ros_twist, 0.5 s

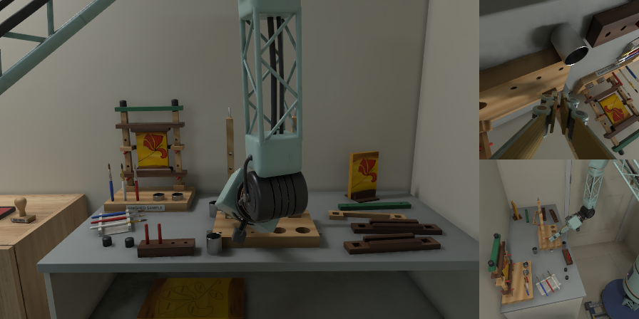R 738 148 73, 48 77 -42, -55 63 55, 6. Base. Camera 133 -440 402, 72 65 -23, 67 -74 -2

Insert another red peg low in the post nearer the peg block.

twist: {linear: {x: 0.018, y: 0.015, z: 0.000}, angular: {x: 0.00, y: 0.00, z: 0.00}}
gripper: {position: 0.000}
cmd_vel: {linear: {x: 0.000, y: 0.000}, angular: {z: 0.000}}
